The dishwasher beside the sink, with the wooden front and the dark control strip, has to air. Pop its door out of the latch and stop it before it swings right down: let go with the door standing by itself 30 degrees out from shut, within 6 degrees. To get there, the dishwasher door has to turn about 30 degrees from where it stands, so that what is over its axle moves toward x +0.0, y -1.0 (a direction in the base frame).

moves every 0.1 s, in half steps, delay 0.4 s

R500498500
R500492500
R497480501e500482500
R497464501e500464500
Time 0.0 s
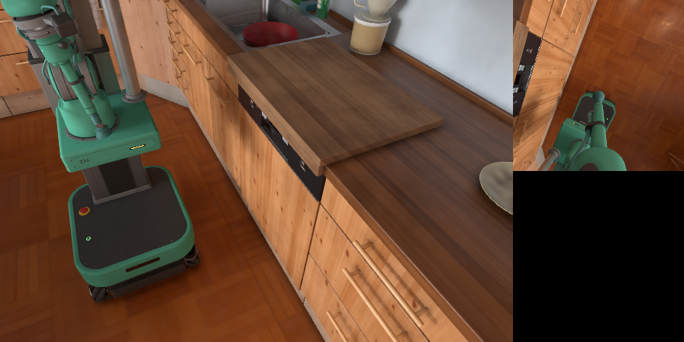C544 R428606385515599500449508415040e373533470

R500452500e500456500
R500448500e500458500
R500452500e500460500
R497460501e500460500
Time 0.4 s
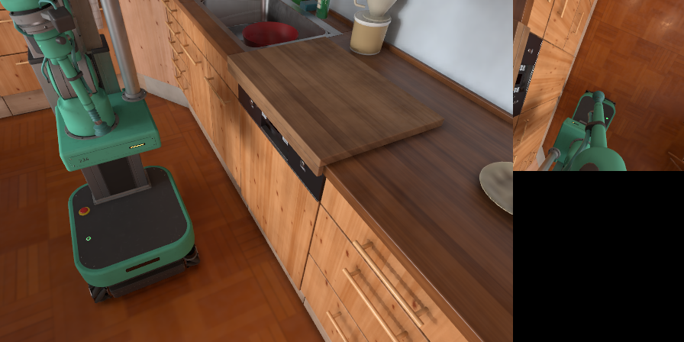C544 R427603385515599500449508415040e373531470

R497466501e500460500
R500476500e500464500
R500490500
hold
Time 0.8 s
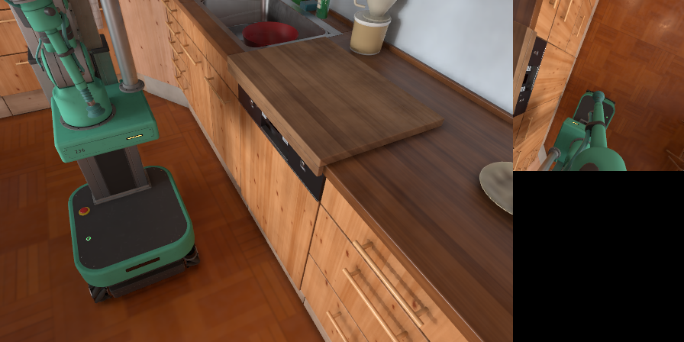C544 R428592385515599500449508415040e373522470

hold
hold
hold
R511508505501498496500
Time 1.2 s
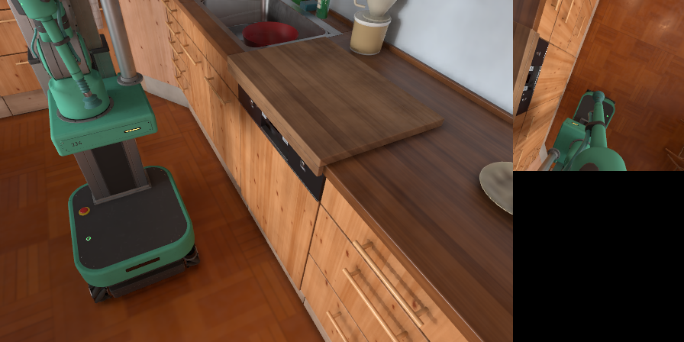C544 R428589385515599500449508415040e373515470

R528522509504496491500
R543534514507494486500
R555546518508494481500
R565554522508492477500
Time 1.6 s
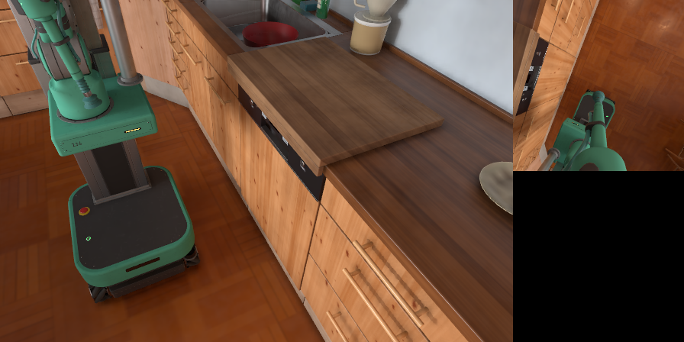C544 R428589385515599500449508414040e373515470

R570560525509492475500
R573562525509492472500
R573562525509490472500
R573560525509490472500
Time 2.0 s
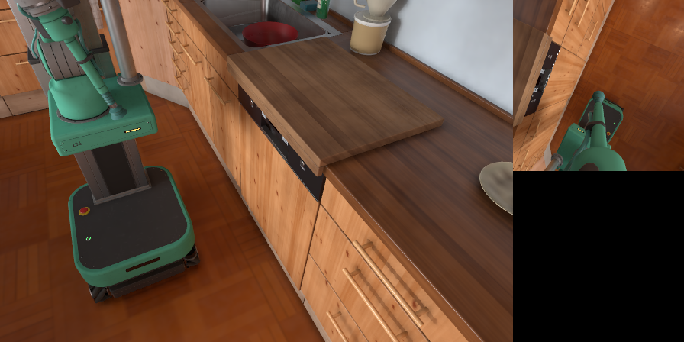C544 R438598388526596506454518413040e374516469

R575562524509492472500
R574562526507492471500
R573560525507492471500
R573560525507494471500
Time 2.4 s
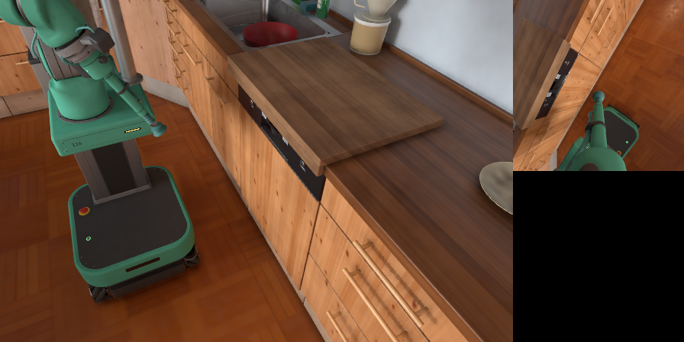C544 R455612394543589516466532412040e377517464

R573562525506494470500
R573562525506494470500
R573562525507494471500
R574562526506494470500
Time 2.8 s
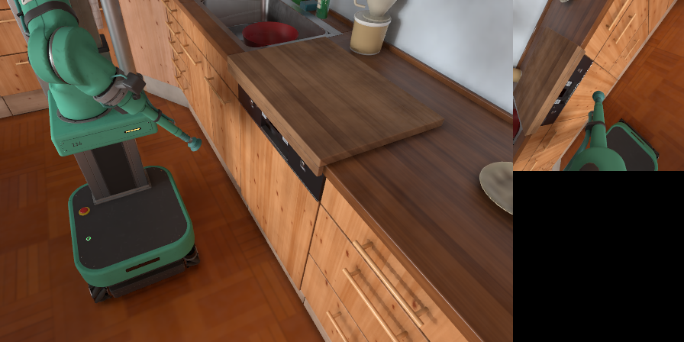C544 R471626399558577525479544412040e382522456

R574562526507494468500
R574560526507494468500
R574562526506496470500
R574560526506496470500
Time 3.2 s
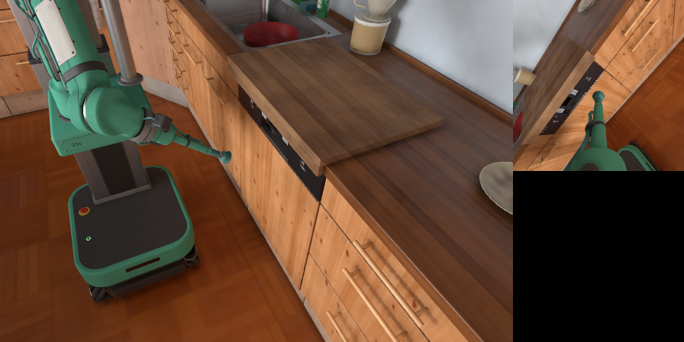C544 R488640405571563532493551414040e391529444

R573560525506496470500
R567556523504498472500
R560548521503498473500
R547536517502500479500
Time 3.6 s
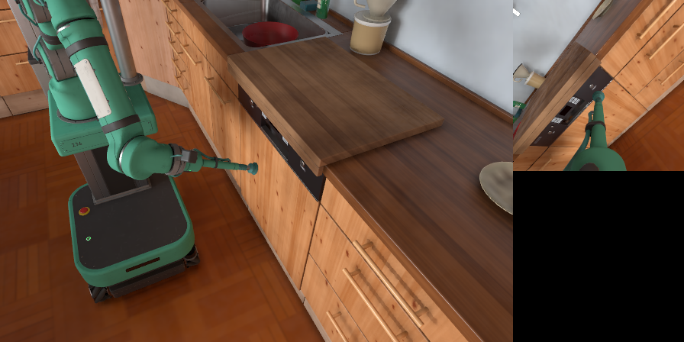C544 R504654410581545538509555417040e403544432

R533524512503500485500
R516508506
hold
hold
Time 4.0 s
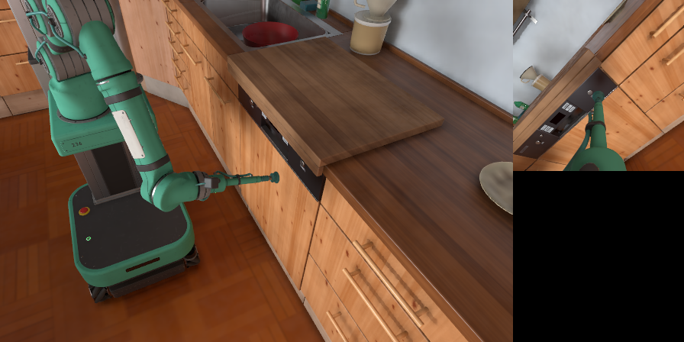C544 R519666415586527542522555420040e416563424

hold
R499498502
hold
R498496503
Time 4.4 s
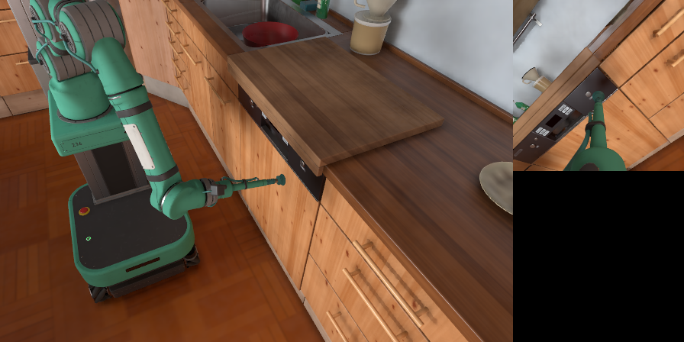C544 R522669416588523542524555420040e420570422

hold
hold
hold
R519502508
R541508518
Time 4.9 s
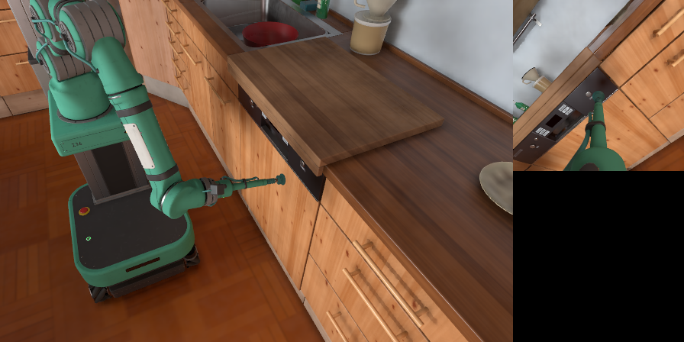C544 R522669416588523542524555420040e420570423

R558514524
R567516526
R564516526
R555512522
R541508518
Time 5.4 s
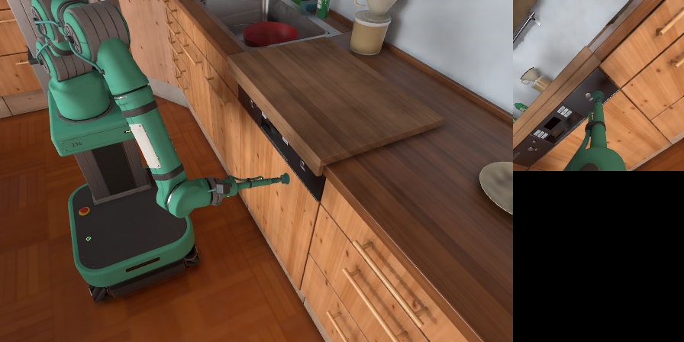C544 R526670418588523542524555420040e423572424

R530504516
R521502512
R514500507498502499460
R508498506
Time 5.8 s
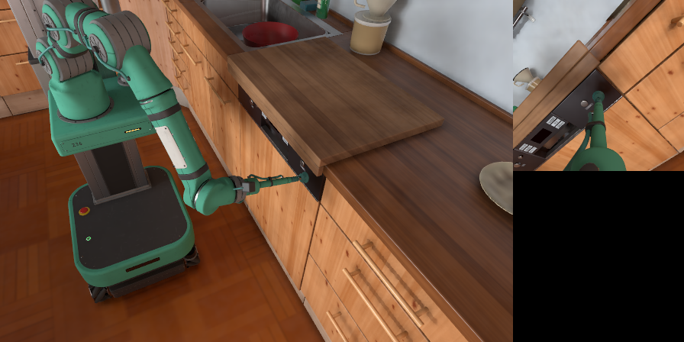C544 R540674424587523543525555420040e431578427

R504498505
hold
R502496501
R500494500500500500500
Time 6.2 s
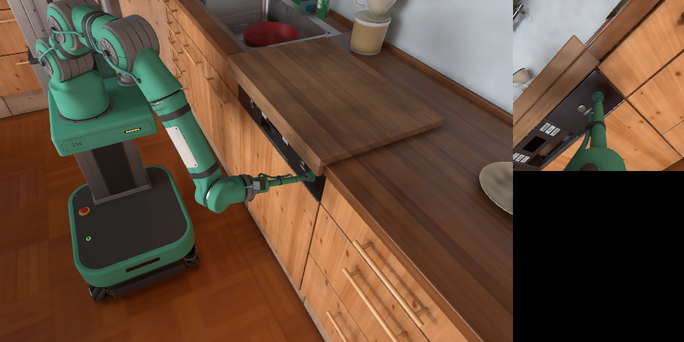C544 R546675426588523542524555420040e434580429

hold
R500494500
hold
R500492500
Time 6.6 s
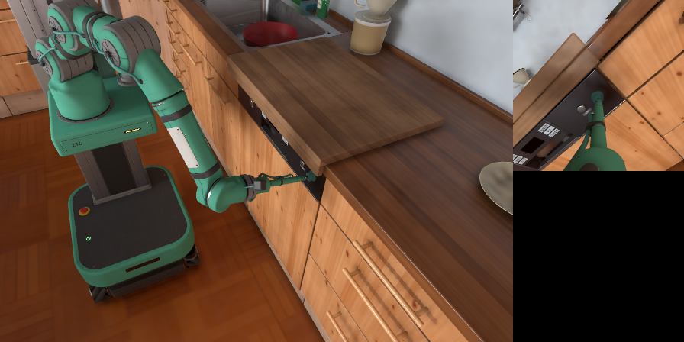C544 R546676426588522542525555420000e435581430

R501490498
hold
hold
R495492497499500502500
R490492493
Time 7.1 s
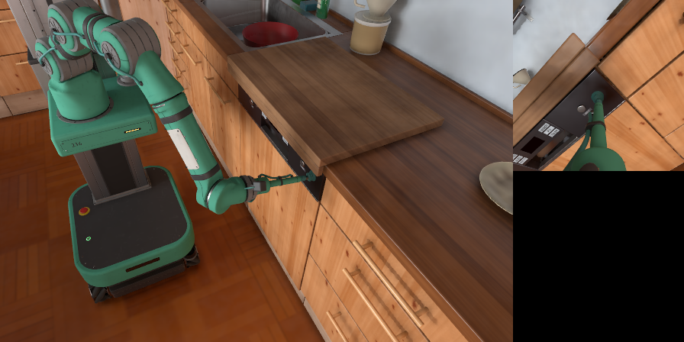C544 R546676426588521542525555420000e435581429

R482492491500500500500
R473494487501500498500
R465494481502502497500
R455498477503502495500
R443502474503500492500
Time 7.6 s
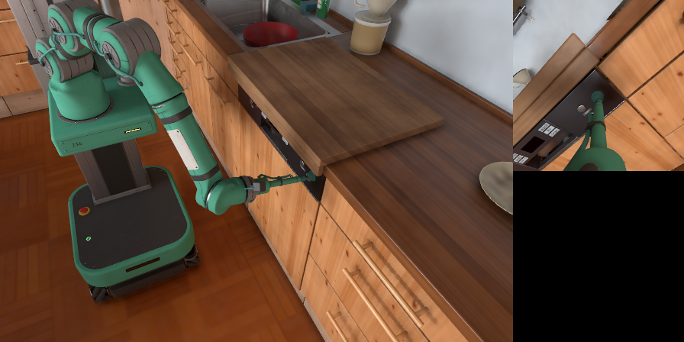C544 R546676426588520542526555420000e435581429

R432506469504500491500
R420512461507500490500
R412516458509500487500
R411520457507502486500
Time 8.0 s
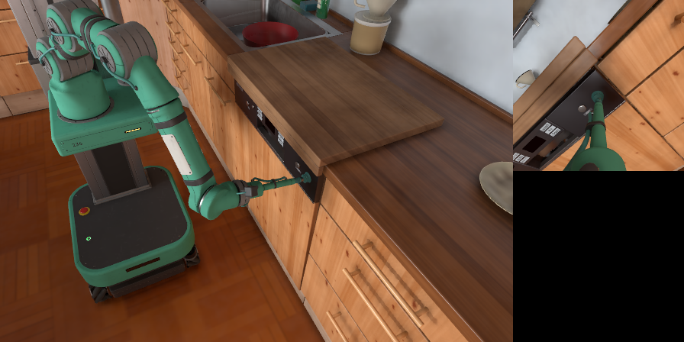C544 R541675424589516543528555421000e433582427

R412524458506502487500
R414528459509500487500
R416530461509500487500
R417534462509500487500
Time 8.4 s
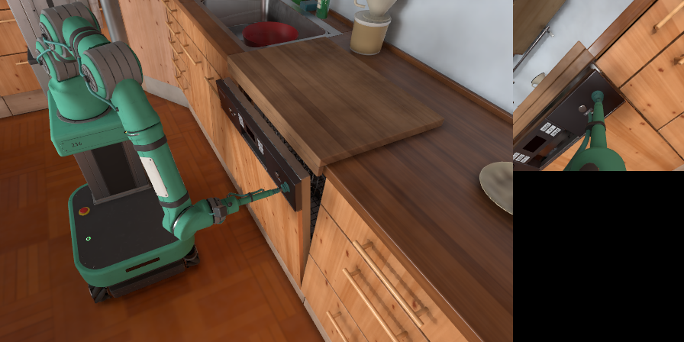C544 R524678416590503543534556424000e426589419

R420538461507502486500
R420542461507502486500
R423544463506502487500
R435540468507502490500
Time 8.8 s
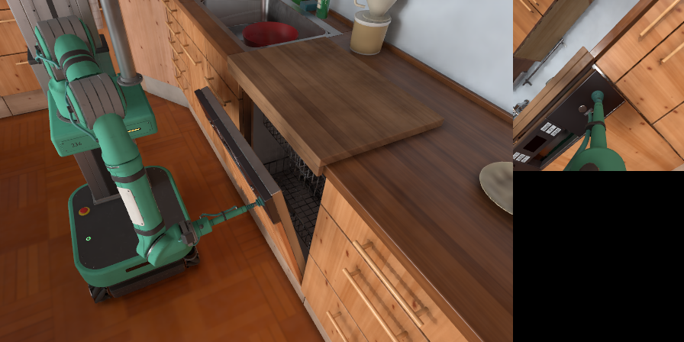C544 R507684407590489543542555428000e417603409

R449534476506500492500
R462526482504500493500
R473520487
R486510493502500501500
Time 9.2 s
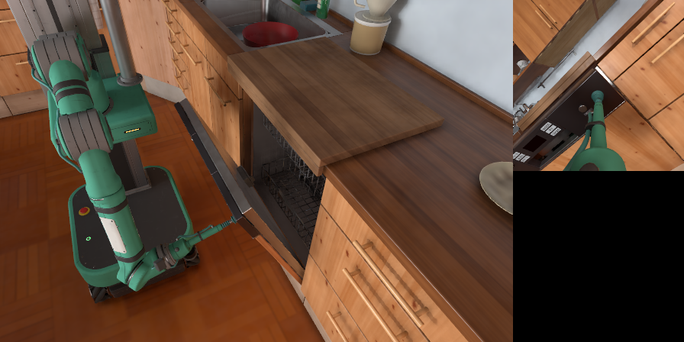C544 R490693399587476542548554431000e407621403

R496504499
R500500500501500503500
hold
R500500500501500503530
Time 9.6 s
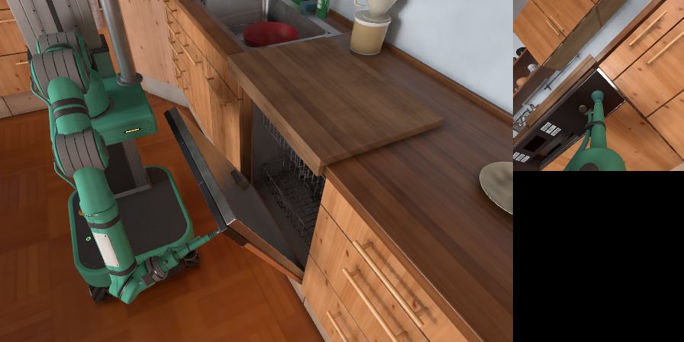C544 R482698396586469541551553432000e401633402

hold
hold
hold
hold
hold
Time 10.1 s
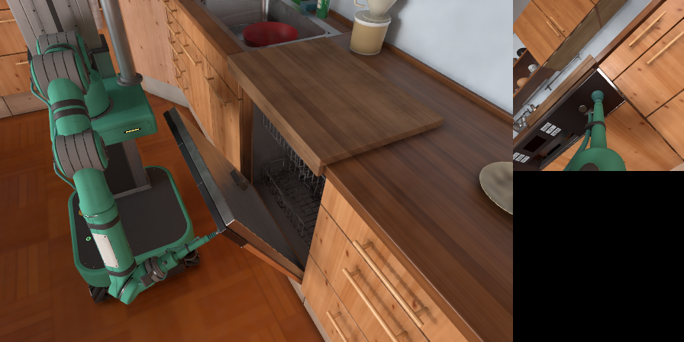C544 R482698396586469541551553432000e401634402

R498500503
R485502497499500502500
R471502490498500503500
R453500481496500507500
R438498473494500513500
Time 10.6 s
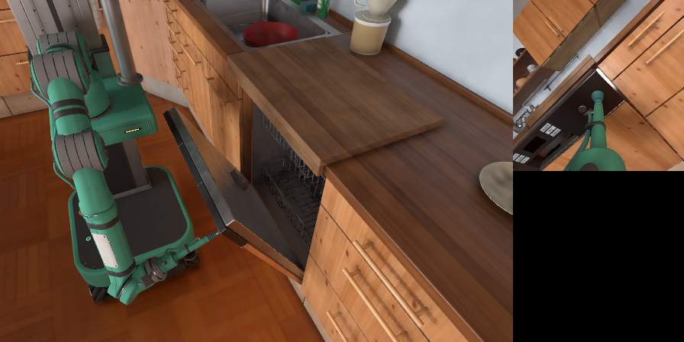C544 R482698395586470541551554432040e401633401

R428498467493500514500
R426498467493498514500
R437498472494498513500
R451498479495498511500
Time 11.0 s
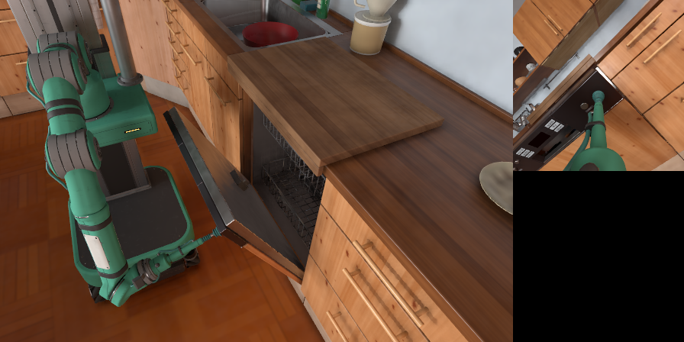C544 R477699393587473541549554431040e396632399

R473498489
hold
hold
hold
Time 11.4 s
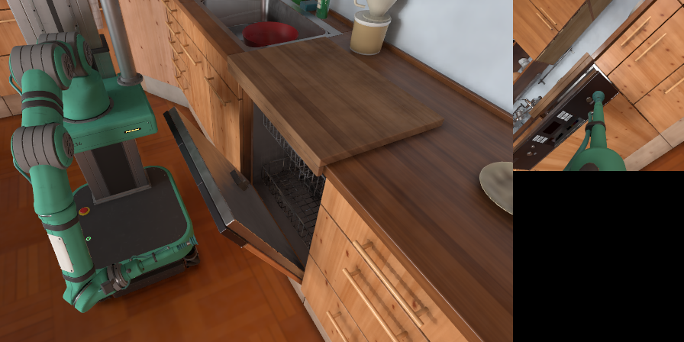C544 R461699386590484542543555429040e384624395

hold
hold
R499500502
hold
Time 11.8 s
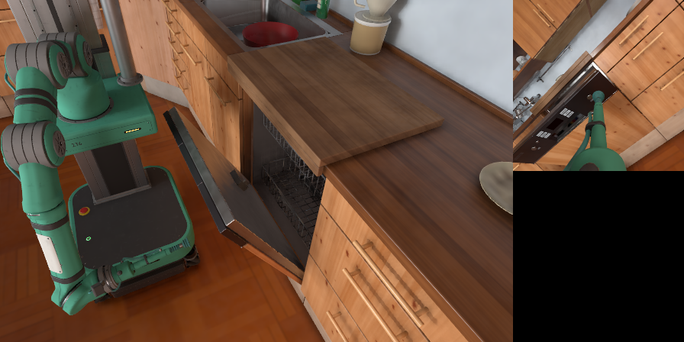C544 R458699384590487543542556428040e382622394

hold
hold
hold
hold
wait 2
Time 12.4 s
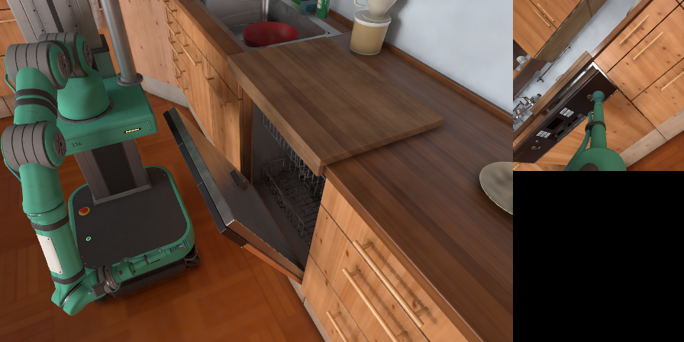C544 R458699384590487543542556428040e382623394

hold
hold
hold
hold
